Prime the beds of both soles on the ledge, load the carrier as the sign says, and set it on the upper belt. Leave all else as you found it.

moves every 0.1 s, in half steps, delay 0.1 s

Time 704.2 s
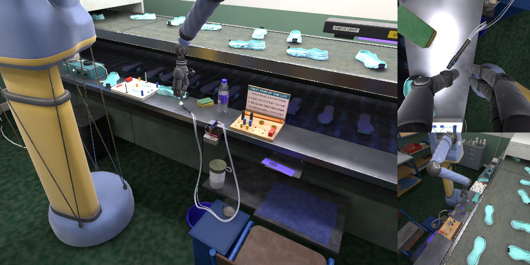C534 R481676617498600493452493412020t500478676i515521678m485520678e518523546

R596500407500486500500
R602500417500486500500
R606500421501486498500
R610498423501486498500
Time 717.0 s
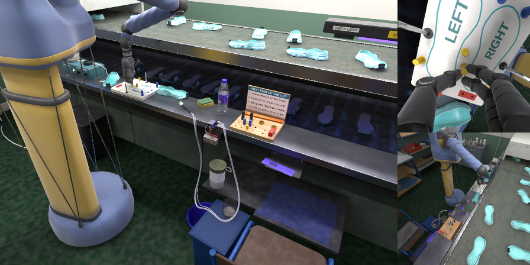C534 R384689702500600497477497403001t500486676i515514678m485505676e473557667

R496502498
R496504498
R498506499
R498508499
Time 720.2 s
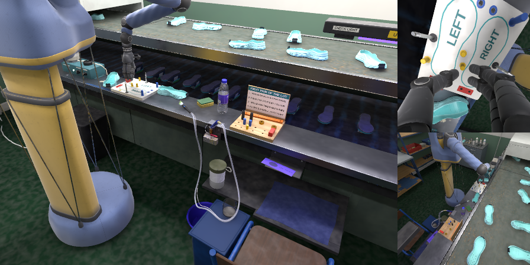C534 R387679700500600497479497402020t500478676i515521678m485520678e478551664

R605482416498490499500
R607496417498488499500
R604500418498488499500
R604500418498488499500
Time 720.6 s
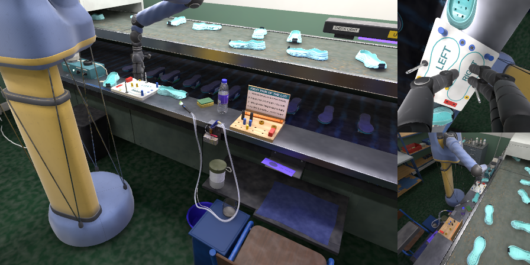C534 R409674683501600497487497401020t500478676i515521678m485520678e496544644

R604500418498488499500e568472371
R604500418498488499500e560470369
R604500418498488499500e554468363
R605500416498490499500e548466357
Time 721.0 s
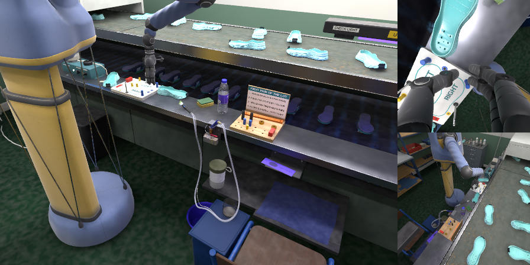C534 R431675665501600497495497400020t500478676i515521678m485520678e510539617

R604498418500490500500e537464356
R603500415500488500500
R600500413500488500500
R597500409498488499500
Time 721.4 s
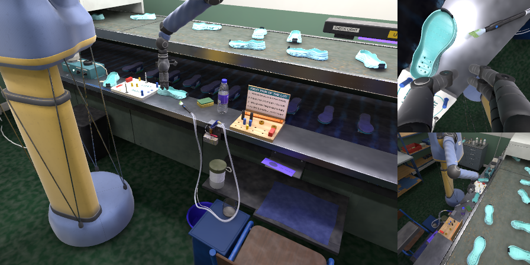C534 R454675647501600496504496400020t500478676i515521678m485520678e518532587

R594498406499488497500
R591500404501490498500
R590500401500490500500
R594500403498488499500
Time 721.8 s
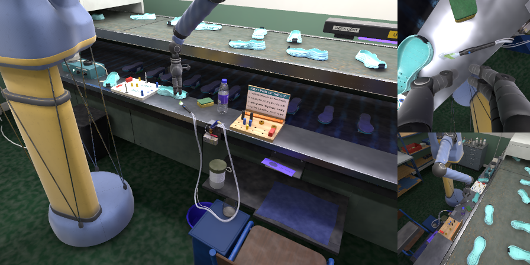C534 R474676627502600496512496401020t500478676i515521678m485520678e519525557

R595498408499488497500
R600494413501488498500
R604486418500488500500e471468398
R605482423498490499500e471478411
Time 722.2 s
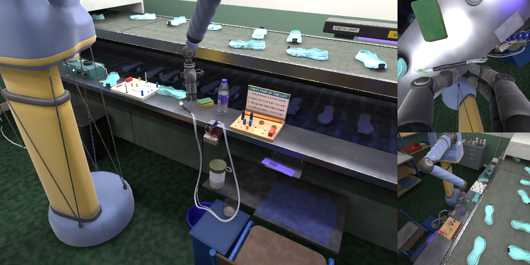C534 R495676607502600495521495402020t500478676i515521678m485520678e515518532

R609486425499490497500
R612492427499488497500
R612498427499488497500
R612506428499488497500
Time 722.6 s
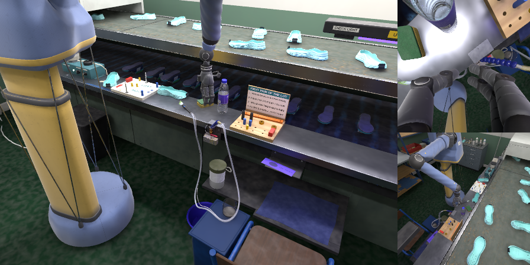C534 R518674591503600495529495404020t500478676i515521678m485520678e509513516

R610516428499490497500e496498486
R610518428499490497500e500504496
R610514428501488498500e501504503
R604508429501488498500e504502509
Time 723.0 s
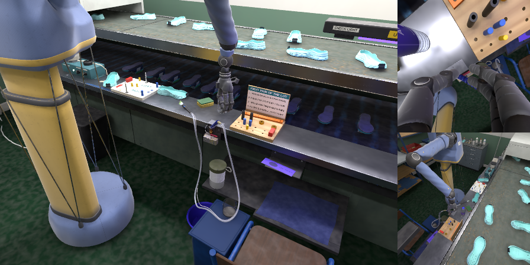C534 R542677575503600495537494407020t500478676i515521678m485520678e507512511

R600506433499490497500e509506516
R582508445499492497500e512510525
R562516456499494497500
R537520474499496497500
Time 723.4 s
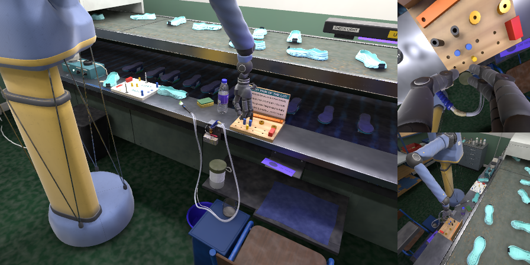C534 R563679561503600495544494410020t500478676i515521678m485520678e507512512

R514522487
R502514496
hold
hold
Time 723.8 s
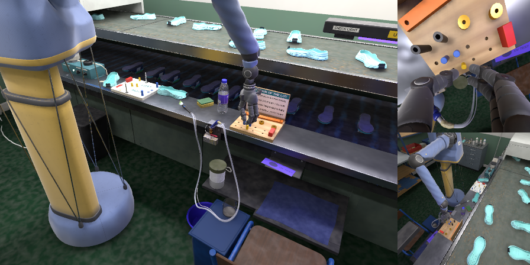C534 R569684557504600495545494411020t500478676i515521678m485520678e509513517

hold
hold
R496498500
R495498502
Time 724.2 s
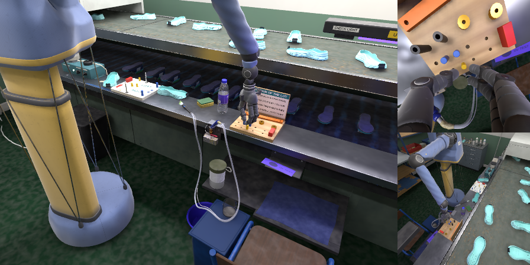C534 R569684557505600495545494411020t500478676i515521678m485520678e509513517

hold
hold
hold
R498504499
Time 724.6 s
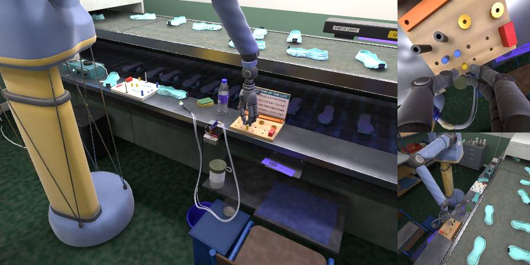C534 R568684558505600495545493411020t500478676i515521678m485520678e509513517

R496516498
R496528500
R496532500
R496526500
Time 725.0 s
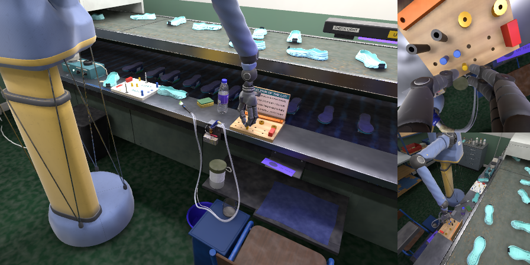C534 R568688557504600495545493411020t500478676i515521678m485520678e510515520

R495514497
R496504498
hold
hold
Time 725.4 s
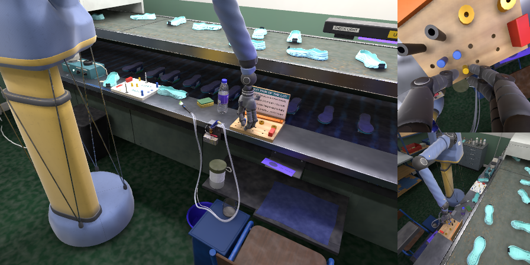C534 R568693557504600495545493411020t500478676i515521678m485520678e512516523

hold
hold
hold
hold
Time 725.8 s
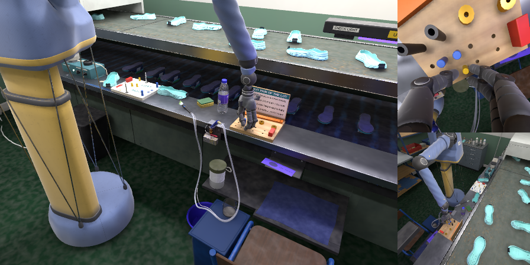C534 R568692557505600495545493411020t500478676i515521678m485520678e512516523

hold
hold
R499494497
hold
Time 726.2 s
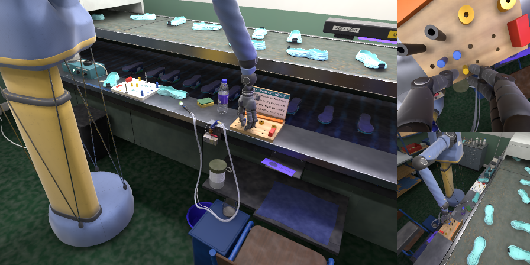C534 R568692557505600495545493411020t500478676i515521678m485520678e512516523

hold
hold
R498496499498500499500
R499496497
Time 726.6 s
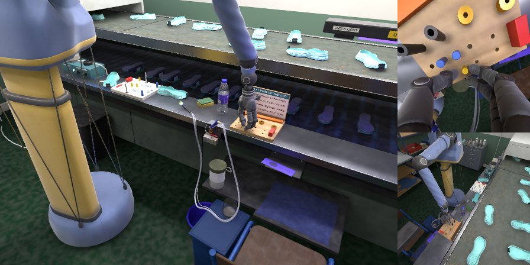C534 R568692557505600495545494411020t500478676i515521678m485520678e512516523

R499496497
hold
hold
Rt500504500i500495500m500497500
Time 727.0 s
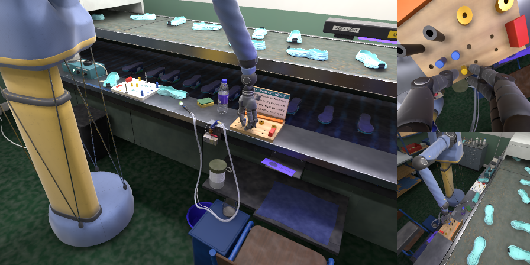C534 R569692557505600494545493411020t500478676i515521678m485520678e512516524

Rt500505500m500496500
Ri500495500m500496500
Rt500505500i500494500m500496500
Rt500505500i500494500m500496500
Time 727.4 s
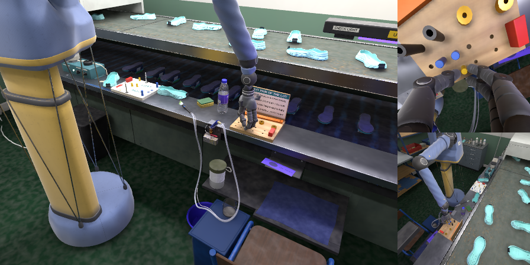C534 R569692557505600494545493411012t500482676i515516678m485517678e512516524

Rt500505500i500498500m500496500
Rt500499500i500500499m500496500
Rm500496501
Rm500496500
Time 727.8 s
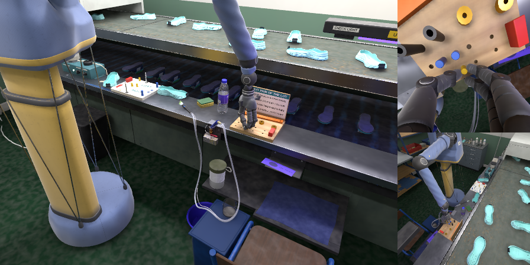C534 R569692557505600494545493411006t500485677i515515679m485512678e512516523

Rt500501500m500498500
Rt500505499i500497499m500499499
Rt500508497i500495498m500497498
R498494499t500508497i500493498m500496498
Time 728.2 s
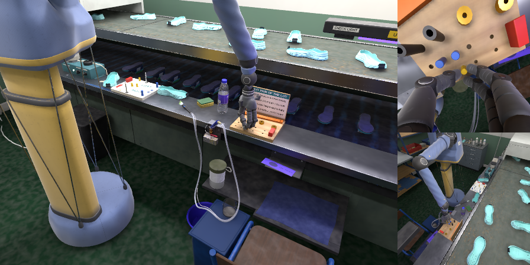C534 R569692557505600494545493411005t500484677i515515678m485509678e512516524

R498484499
R496466498i500492497
R496438500i500491497
R485418506
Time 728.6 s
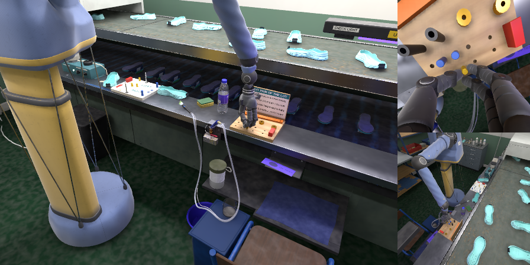C534 R569689557505600494545493411001t500487676i515515679m485506676e511515521

R454420525500506500500
R419438549500512500500
R396462566500516500500
R387480571500516500500
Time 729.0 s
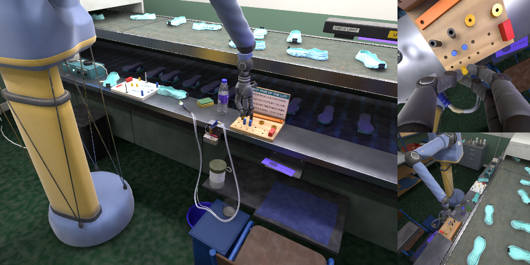C534 R560674562505600494541493409001t500487676i515515678m485506676e506509510

R383488573499516502500e507508513
R383490573499516502500e508514515
R385490574501516503500
R382490570501516503500
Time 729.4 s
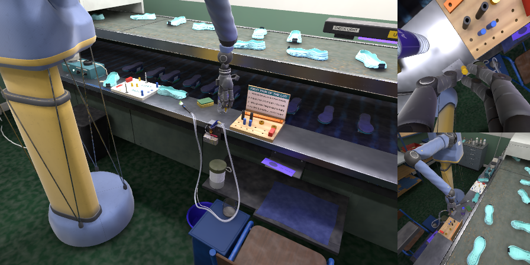C534 R537671577505600493530492405001t500487676i515515678m485506676e506509510

R381488568499518502500
R382488570500518500500
R382488570501516503500
R385488570501516503500
